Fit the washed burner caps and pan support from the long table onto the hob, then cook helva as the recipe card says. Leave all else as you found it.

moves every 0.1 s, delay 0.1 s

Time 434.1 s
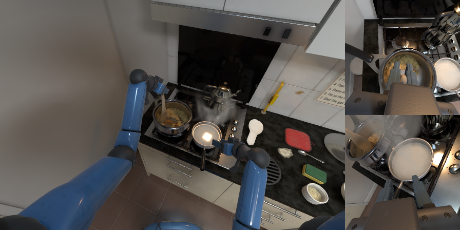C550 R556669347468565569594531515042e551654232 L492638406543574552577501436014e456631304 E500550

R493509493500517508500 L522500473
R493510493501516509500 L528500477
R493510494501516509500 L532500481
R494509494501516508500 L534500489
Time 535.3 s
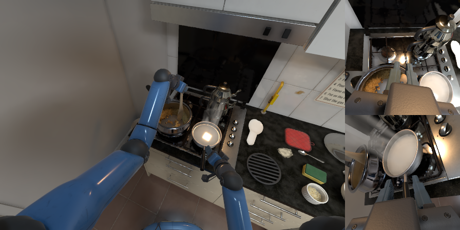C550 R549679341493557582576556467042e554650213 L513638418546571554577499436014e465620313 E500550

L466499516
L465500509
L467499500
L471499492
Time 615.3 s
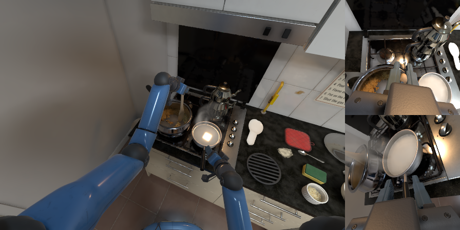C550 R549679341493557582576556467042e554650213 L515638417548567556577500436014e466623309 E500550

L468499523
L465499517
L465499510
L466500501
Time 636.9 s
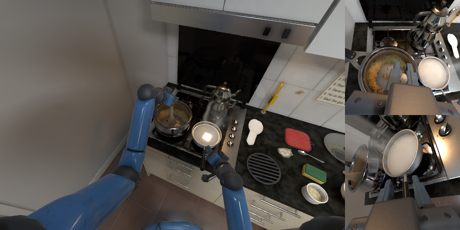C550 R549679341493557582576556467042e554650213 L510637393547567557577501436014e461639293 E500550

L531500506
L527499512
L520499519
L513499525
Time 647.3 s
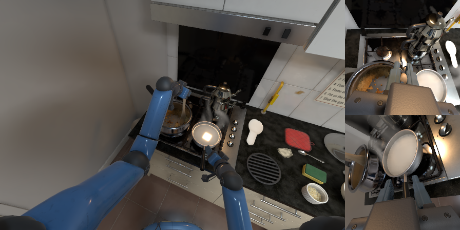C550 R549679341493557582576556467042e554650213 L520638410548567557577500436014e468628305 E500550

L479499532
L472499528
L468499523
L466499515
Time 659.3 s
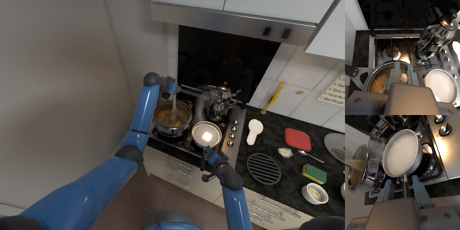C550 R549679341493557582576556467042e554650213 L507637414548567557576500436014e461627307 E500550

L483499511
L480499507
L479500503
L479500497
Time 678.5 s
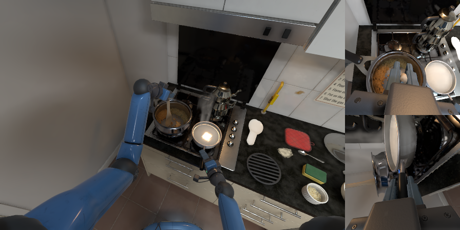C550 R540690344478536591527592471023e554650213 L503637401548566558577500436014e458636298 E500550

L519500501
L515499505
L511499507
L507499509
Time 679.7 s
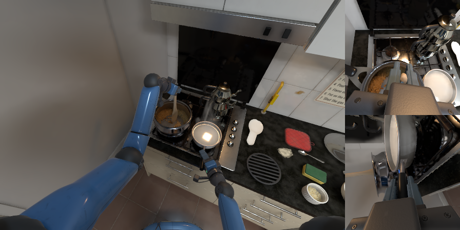C550 R540690344478536591527592471023e554650213 L508637412548566557577500436014e462628306 E500550

L487499511
L483500510
L480499507
L478499503
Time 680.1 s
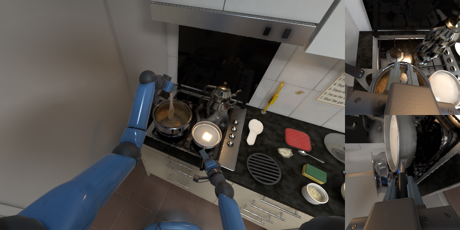C550 R540690344478536591527592471023e554650213 L501637417548566557577500436014e459626309 E500550

L478499497
L480500491
L485500485
L491500479
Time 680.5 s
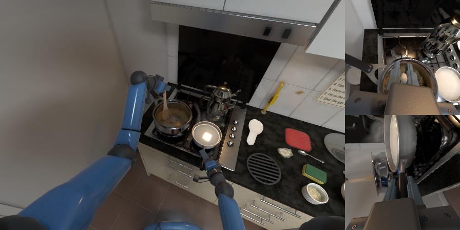C550 R540690344478536591527592470023e555650213 L493637414548566558577500436014e455629306 E500550

L499499474
L506499472
R500499499 L515500471
L522500472
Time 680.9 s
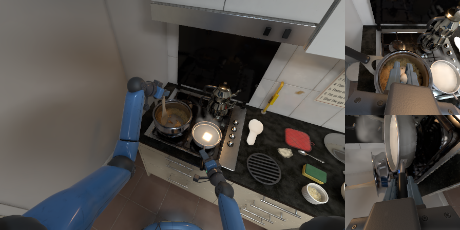C550 R540690344478536591527592471023e554650213 L495637402548566558577500436014e455636298 E500550

L528500476
L532500481
L533499489
L533499496
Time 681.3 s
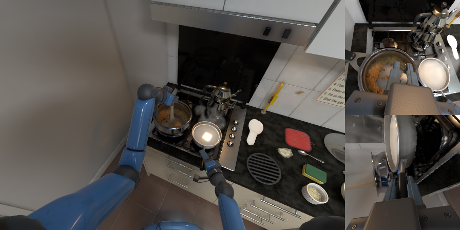C550 R540690344478536591527592471023e554650213 L508637394548566558577500436014e460639293 E500550

L531499505
L527500512
L520499519
L513499524
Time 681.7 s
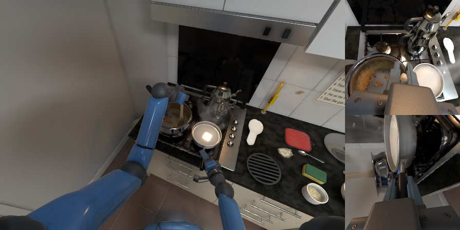C550 R540690344478536591527592471023e554650213 L520638399548566557577500436014e466634298 E500550

L504499529
L495499532
L486499533
L479499531
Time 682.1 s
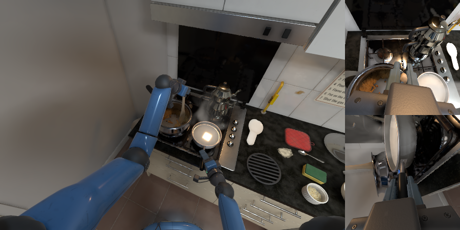C550 R540690343478536591527592471023e554650212 L519638412549566557577500436014e467626307 E500550

L472499527
L468499523
L465499517
L464499510
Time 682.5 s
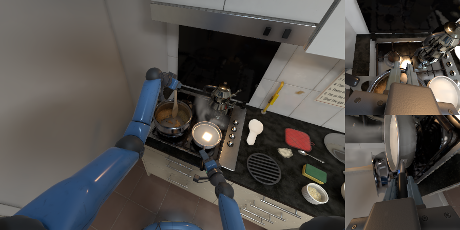C550 R540690343478536591527592471023e554650212 L506637423549566557577500436014e461620314 E500550

L466499501
L469499494
L474500486
L480500479
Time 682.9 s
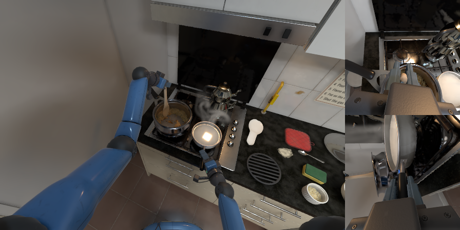C550 R540690344478536591527592471023e554650213 L492637421548566557577500436014e455624312 E500550

L488499474
L494500473
L498500482
hold
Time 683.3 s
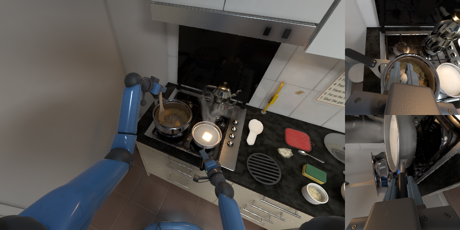C550 R540690344478536591527592471023e554650213 L488637411548566558577500436014e452631304 E500550

L501500499
hold
hold
hold
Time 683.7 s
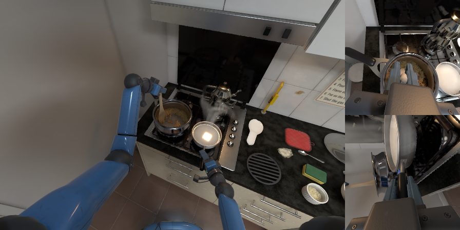C550 R540690343478536591527592471023e554650212 L489637411548566557577500436014e453631304 E500550

hold
hold
hold
L501499497
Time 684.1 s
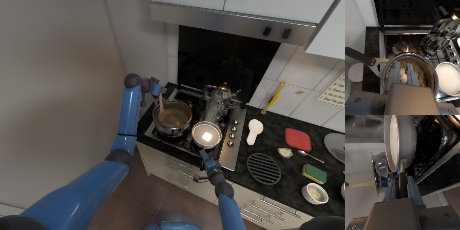C550 R540690344478536591527592471023e554650213 L489637411548566558577500436014e452631304 E500550

L506499485
L512500473
L519500469
L526499470
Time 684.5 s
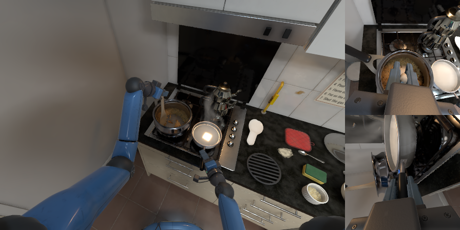C550 R540690344478536591527592470023e555650213 L494637401548566558577500436014e455637298 E500550

L532499476
L534500482
L535500490
L534500497
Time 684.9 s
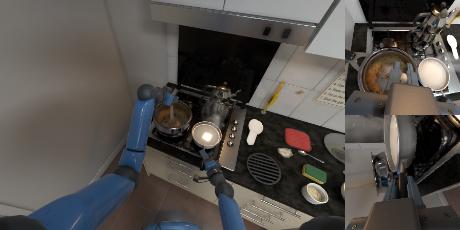C550 R540690344478536591527592471023e554650213 L508638393548566558577500436014e460639293 E500550

L531499505
L526499512
L519499520
L513499525
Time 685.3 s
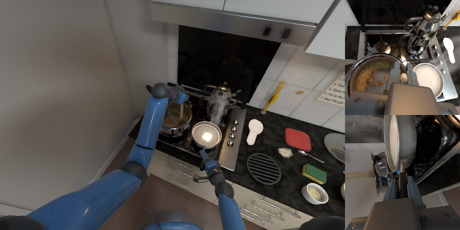C550 R540690344478536591527592471023e554650213 L520638400548566557577500436014e466634298 E500550

L504499529
L495499532
L486499533
L479499531
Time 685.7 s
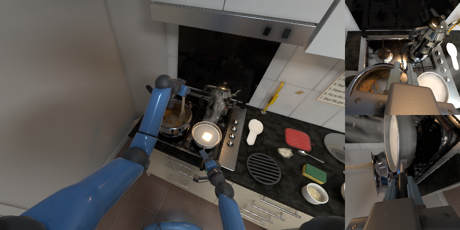C550 R540690343478536591527592471023e554650212 L519638412549566557577500436014e467626307 E500550

L472499527
L468499522
L466499516
L466499509
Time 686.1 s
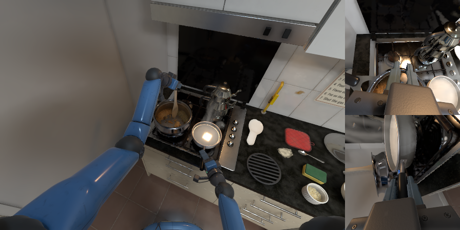C550 R540690343478536591527592471023e554650212 L506637422549566557577500436014e461620313 E500550

L467499500
L471499492
L477499485
L484500479
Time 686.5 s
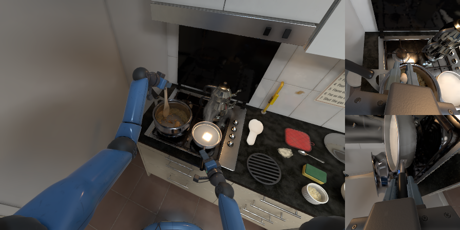C550 R540690344478536591527592470023e554650213 L493637420548566558577500436014e455624311 E500550

L492500475
L500500474
L502500483
hold
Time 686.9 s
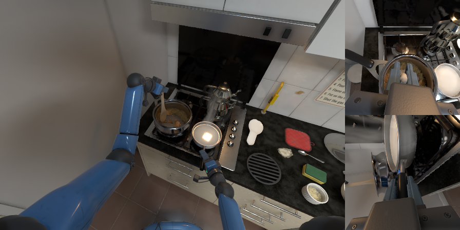C550 R540690344478536591527592470023e554650213 L491637410548566558577500436014e454631304 E500550

hold
hold
hold
hold
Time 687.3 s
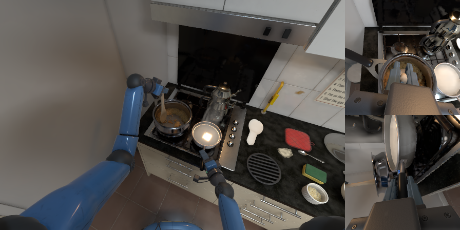C550 R540690343478536591527592471023e554650212 L491637410548566557577500436014e454631304 E500550

hold
hold
hold
hold
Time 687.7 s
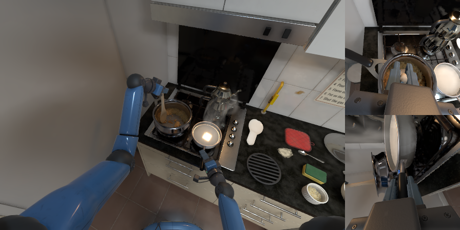C550 R540690344478536591527592471023e554650213 L491637410548566557577500436014e454631304 E500550

hold
L507499488
L515499478
L521500477
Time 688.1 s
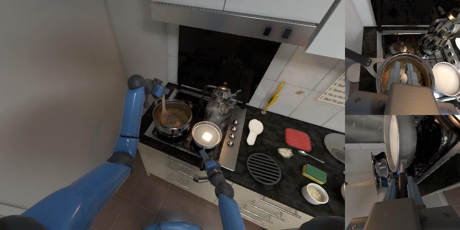C550 R540690343478536591527592470023e555650212 L495637406548566558577500436014e455634301 E500550

L523499482
L523499489
L522500495
L519500501
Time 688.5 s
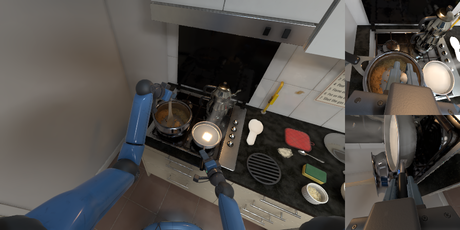C550 R540690344478536591527592471023e554650213 L504637401548566557577500436014e459636298 E500550

L515499505
L511499507
L507499509
L503499510
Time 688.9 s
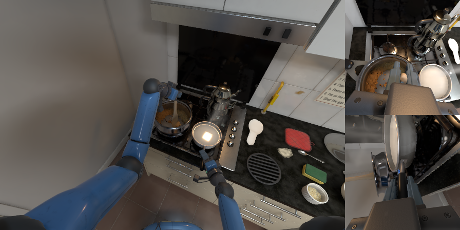C550 R540690343478536591527592471023e554650213 L510637404548566557577500436014e462633300 E500550

L501499510
L499499510
L498500510
L496499511
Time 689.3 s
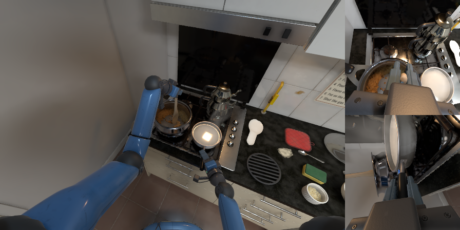C550 R540690343478536591527592471023e554650213 L510638408548566557577500436014e462630304 E500550

L495499511
R500497500 L493499511
R500495500501500500500 L491499512
R499492500502500501500 L487500512
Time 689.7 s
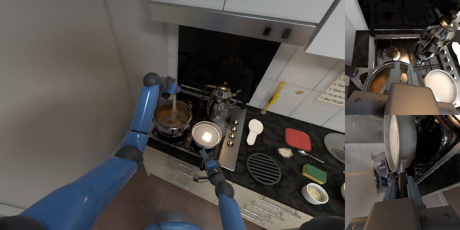C550 R540690343478536591527591470023e554650212 L506637414548566557577500436014e461627307 E500550

R499490500 L483499510
R499488499503500500500 L479499506
R498486499504500500500 L478499502
R498483500505500500500 L478499496
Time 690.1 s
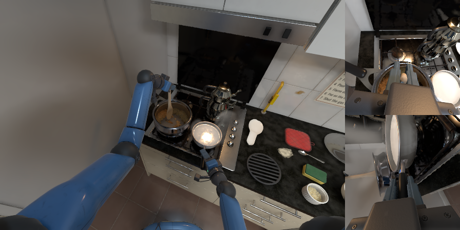C550 R541687343477537590525592469023e554649211 L499637417548566557577500436014e457626309 E500550

R498480500507500500500 L480499490
R498479500 L485499484
R498481500 L490499480
R497487500 L495499486
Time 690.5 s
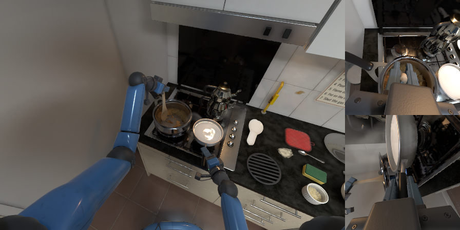C550 R541680343477535591525592471023e554649210 L491637411548566558577500436014e454631305 E500550

hold
hold
R499496500505500499500
hold
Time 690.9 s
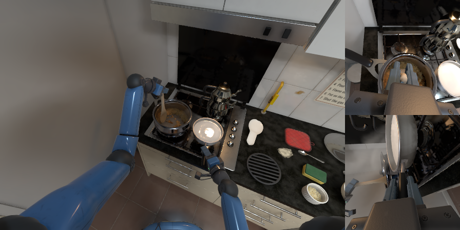C550 R540680343477534591525593472023e554649210 L491637410548566557577500436014e454631304 E500550

R498496499505500499500
R498496499
hold
hold
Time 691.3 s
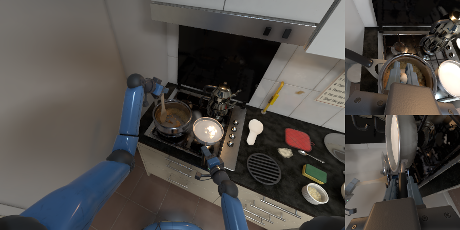C550 R541680343477533592525593473023e554649210 L491637410548566557577500436014e454631304 E500550

hold
hold
R497495500
R496494500505500499500
